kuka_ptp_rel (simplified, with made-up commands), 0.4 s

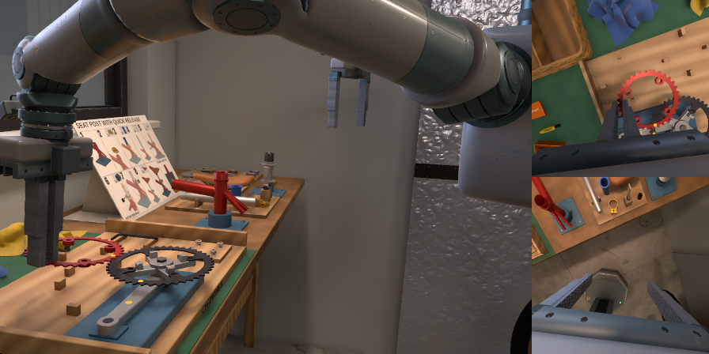R joints 111 32 -91 113 -70 92 -99, 510 -113 1087, 0 0 -100, 0 -100 0, 128. L joints -16 103 -1 89 99 -72 22, 462 716 922, 2 7 -100, 37 -93 -6, 11. Torso joints 670. Camera -173 958 1158, 66 -73 -18, -73 -68 4

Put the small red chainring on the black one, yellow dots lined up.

L: PTP_REL {A1 -6.92, A2 1.81, A3 6.86, A4 4.68, A5 1.02, A6 1.24, A7 -28.19}
L: GRIP(0.0)
